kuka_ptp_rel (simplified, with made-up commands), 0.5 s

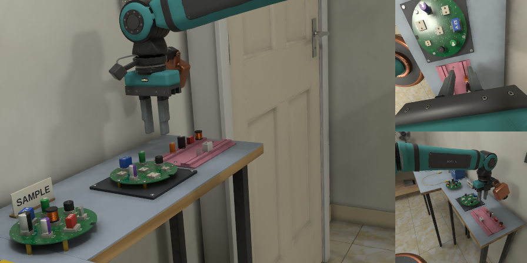R joints 2 6 96 0 78 93, 713 -27 81, 0 0 -100, 100 -9 0, 29. Camera 151 875 342, 44 -86 -25, -89 -44 -7

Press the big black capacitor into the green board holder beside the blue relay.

PTP_REL {A1 5.54, A2 0.90, A3 1.16, A4 0.09, A5 -1.98, A6 -5.62}
GRIP(31.8)
